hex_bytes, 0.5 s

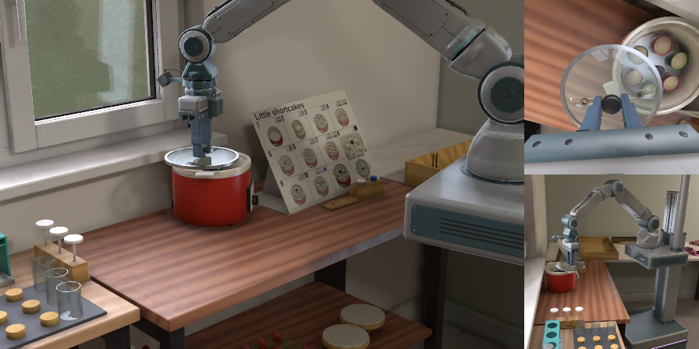R -130 475 1654, 0 100 0, 38 0 92, 27. Base. Camera 1343, 0 31 95, 100 1 0

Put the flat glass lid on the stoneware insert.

8CCBA07F98097F85ABFF9800800800
